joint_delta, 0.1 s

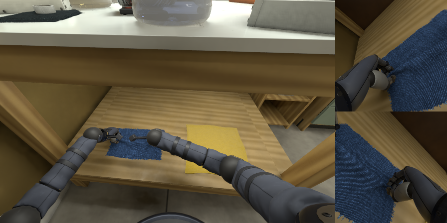R joints 39 15 -59 82 6 -77 68, 591 -60 256, 2 0 -100, 98 -21 2, 0, tips 16 44 122, 21 59 124, 4 57 124, -13 55 122, -28 57 109. L joints 40 23 -44 71 33 -53 14, 655 152 257, 2 -1 -100, -95 31 -2, 0, tips 17 -46 121, 21 -59 125, 4 -57 124, -13 -55 122, -28 -57 110. Torso joints 190. Base. Head -14 42. Camera 130 -20 909, 72 -18 -67, -24 -97 0

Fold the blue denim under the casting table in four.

R500498499496504499498500t500509496i499492497m500499499r500501500l500500500 L500498498495501496498500t501491497i499510497m500502500r500501500l500501500 B500500500 E499500
